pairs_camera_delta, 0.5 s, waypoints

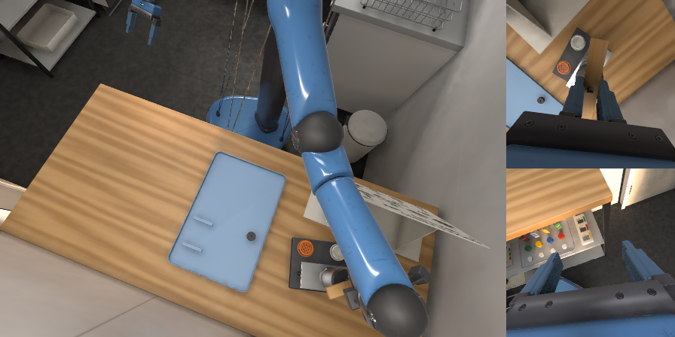R -430 -508 989, -41 79 45, -85 -51 13, 94. L 236 262 580, 15 26 95, 27 92 -29, 24. Base. Camera 1761, 6 -32 -95

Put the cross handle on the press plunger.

R: position x=+1 y=+0 z=+0 | L: position x=+0 y=+5 z=+14 rotation rx=-0.7 ry=+0.0 rz=+0.5 grip=-24 | base forward=-1 left=+0 turn_left=+0.0
